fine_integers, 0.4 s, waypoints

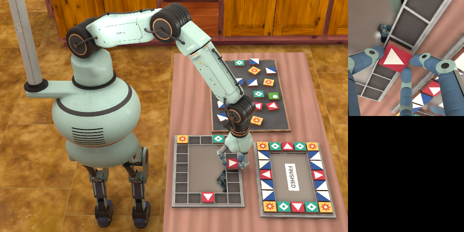R -317 -538 802, 0 -2 -100, 3 -100 2, 33, tips 0 -44 147, 13 7 145, -12 8 146. Base. Camera -1450 -435 2104, 72 7 -69, 6 -100 -4
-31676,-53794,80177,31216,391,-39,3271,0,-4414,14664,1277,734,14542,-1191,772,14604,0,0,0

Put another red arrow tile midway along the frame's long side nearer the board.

-31777,-53777,78936,31218,205,-39,1812,0,-3567,14509,1100,255,14354,-1001,281,14422,2,-5,0
